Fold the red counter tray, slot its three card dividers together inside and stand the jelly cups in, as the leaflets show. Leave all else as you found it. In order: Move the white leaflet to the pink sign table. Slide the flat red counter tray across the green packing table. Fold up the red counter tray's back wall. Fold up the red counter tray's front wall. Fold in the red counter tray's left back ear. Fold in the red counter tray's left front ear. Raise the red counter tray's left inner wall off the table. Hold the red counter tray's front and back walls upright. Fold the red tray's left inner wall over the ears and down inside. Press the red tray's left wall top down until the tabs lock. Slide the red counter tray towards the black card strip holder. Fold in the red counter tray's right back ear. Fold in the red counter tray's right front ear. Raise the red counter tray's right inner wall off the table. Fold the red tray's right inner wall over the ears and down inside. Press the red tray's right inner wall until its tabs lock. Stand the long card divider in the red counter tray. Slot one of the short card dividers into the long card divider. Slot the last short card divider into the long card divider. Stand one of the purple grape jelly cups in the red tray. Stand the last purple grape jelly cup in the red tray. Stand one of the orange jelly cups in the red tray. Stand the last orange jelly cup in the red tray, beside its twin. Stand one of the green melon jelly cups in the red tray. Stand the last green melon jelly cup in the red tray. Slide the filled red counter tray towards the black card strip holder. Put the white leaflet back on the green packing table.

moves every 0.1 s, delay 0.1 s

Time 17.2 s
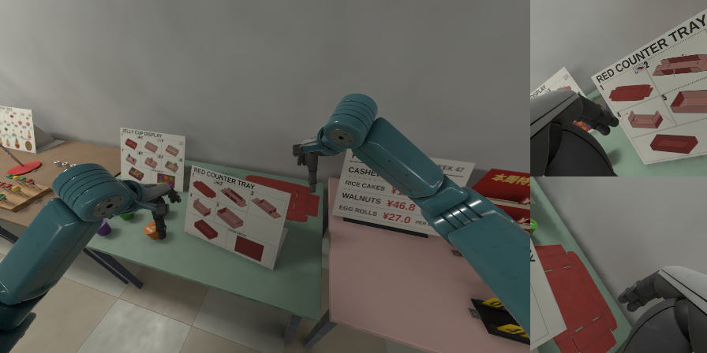C540 R529580348500600500492500600096t515488623i521606624m504606625e587568299 L435598326500600501509501400096t515512623i521394624m504394625e388590264

B531555475
B528551477
B526547479
B524543480
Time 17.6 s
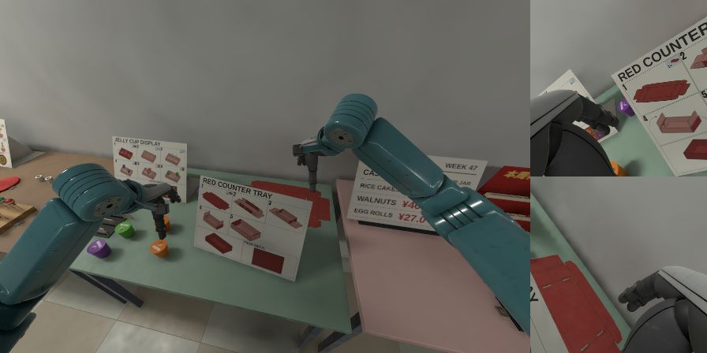C540 R529580348500600500492500600096t515488623i521606624m504606625e588568299 L435598326500600501509501400096t515512623i521394624m504394625e389590263

B522539482
B519534485
B515528488
B512522490
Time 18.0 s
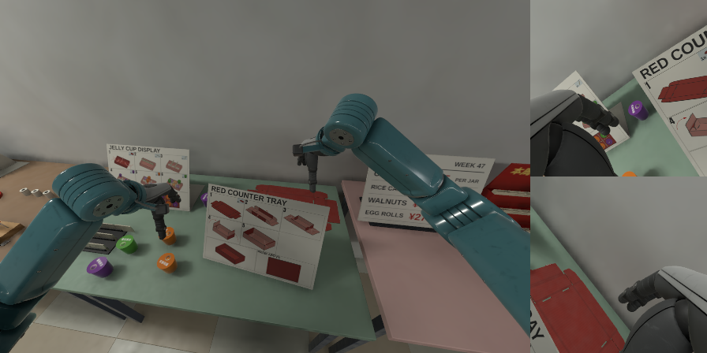C540 R529580348500600500492500600096t515488623i521606624m504606625e589568299 L435598326500600501509501400096t515512623i521394624m504394625e390590262

B509517492
B506511495
hold
hold
